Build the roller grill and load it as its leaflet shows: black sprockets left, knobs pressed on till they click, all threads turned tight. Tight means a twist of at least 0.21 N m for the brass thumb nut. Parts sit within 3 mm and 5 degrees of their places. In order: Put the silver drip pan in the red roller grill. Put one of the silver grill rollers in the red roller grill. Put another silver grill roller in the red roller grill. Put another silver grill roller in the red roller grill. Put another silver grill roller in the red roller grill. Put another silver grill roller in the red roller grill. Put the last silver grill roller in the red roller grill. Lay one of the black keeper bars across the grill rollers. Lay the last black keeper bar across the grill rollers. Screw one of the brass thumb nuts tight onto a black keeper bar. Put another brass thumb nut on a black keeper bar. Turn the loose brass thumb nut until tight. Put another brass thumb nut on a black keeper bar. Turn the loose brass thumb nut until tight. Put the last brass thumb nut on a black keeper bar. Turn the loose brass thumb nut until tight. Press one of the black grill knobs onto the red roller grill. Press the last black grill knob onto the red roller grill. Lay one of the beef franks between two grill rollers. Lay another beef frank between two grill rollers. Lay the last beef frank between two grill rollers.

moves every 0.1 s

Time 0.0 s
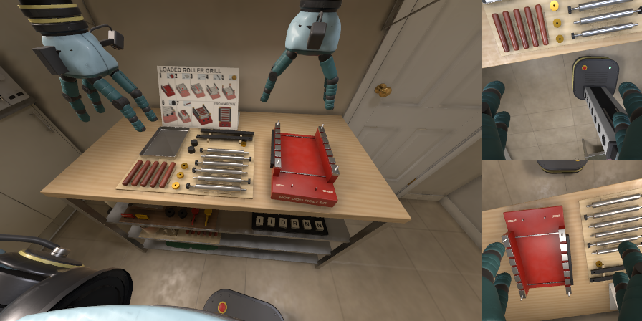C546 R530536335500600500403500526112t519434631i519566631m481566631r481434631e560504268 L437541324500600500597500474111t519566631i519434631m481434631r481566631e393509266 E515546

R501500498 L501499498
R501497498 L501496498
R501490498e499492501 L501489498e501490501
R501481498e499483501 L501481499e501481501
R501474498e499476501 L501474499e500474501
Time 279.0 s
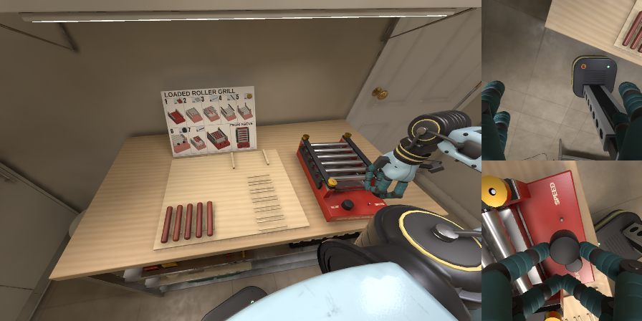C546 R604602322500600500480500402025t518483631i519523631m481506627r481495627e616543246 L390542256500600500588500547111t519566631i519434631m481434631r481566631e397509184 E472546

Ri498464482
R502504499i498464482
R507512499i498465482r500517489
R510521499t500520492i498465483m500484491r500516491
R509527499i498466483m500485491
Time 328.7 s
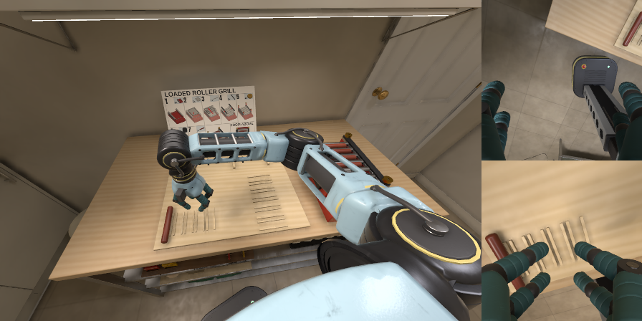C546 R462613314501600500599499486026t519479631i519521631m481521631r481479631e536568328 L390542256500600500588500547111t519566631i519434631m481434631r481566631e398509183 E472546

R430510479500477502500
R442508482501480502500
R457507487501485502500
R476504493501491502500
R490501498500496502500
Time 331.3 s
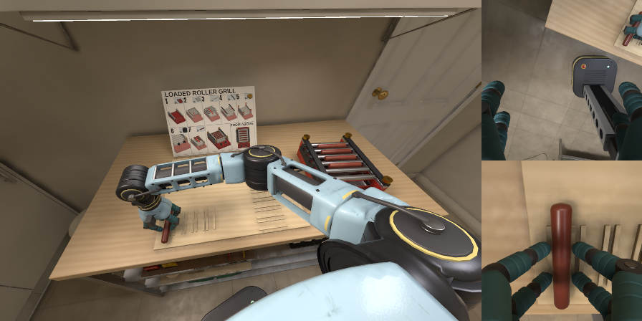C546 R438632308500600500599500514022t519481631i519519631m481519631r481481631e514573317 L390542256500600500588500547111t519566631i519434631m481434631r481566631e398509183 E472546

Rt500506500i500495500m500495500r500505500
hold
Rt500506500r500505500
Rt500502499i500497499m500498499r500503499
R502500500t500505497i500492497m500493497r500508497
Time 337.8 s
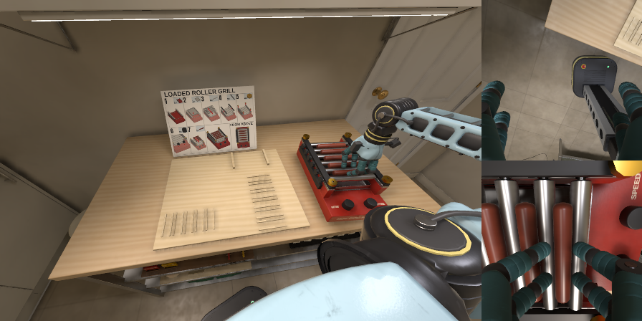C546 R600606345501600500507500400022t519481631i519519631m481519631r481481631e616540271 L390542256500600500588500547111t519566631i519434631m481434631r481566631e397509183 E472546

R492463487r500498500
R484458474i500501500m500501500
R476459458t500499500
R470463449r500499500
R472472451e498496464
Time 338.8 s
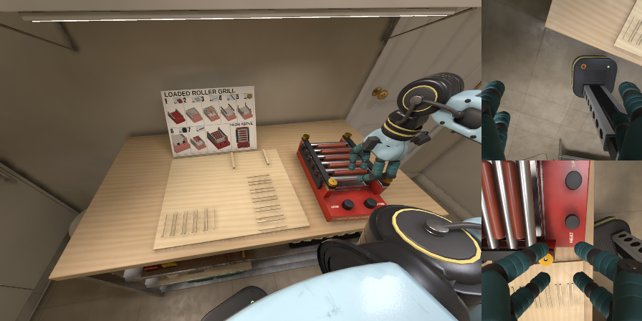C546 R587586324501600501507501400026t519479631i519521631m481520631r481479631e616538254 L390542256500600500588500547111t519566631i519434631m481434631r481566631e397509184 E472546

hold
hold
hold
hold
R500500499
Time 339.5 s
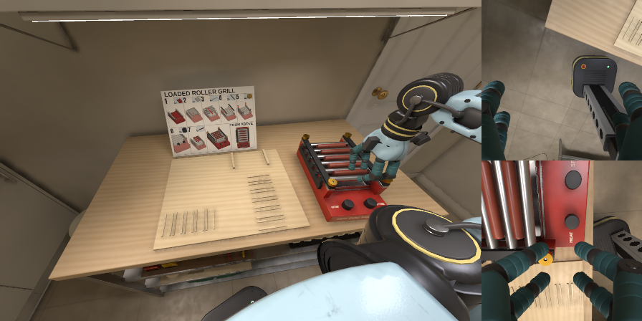C546 R587586324501600500507500400026t519479631i519521631m481520631r481479631e616538254 L390542256500600500588500547111t519566631i519434631m481434631r481566631e397509184 E472546

done
